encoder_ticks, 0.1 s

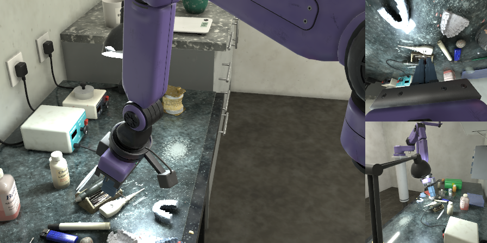R joints -53 60 73 96 -17 -16 -9, 533 70 73, 44 3 -90, -31 94 -12, 6. Camera 7 426 583, 59 -62 -51, -72 -69 0
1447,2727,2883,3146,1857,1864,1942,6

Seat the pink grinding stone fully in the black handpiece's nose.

1452,2693,2892,3125,1850,1868,1785,0
